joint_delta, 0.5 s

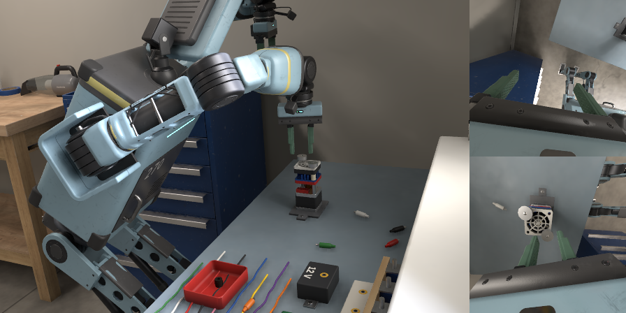R joints 152 -2 -105 79 -60 82 153, 487 76 162, -1 0 -100, -98 -20 1, 36. L joints 58 126 9 113 -44 105 -155, 309 417 342, 0 0 -100, 0 -100 0, 110. Torso joints 282. Base. Camera 782 -1174 599, -34 88 -33, 94 33 -9

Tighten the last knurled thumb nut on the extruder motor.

R523662578663482569228524 B500500500
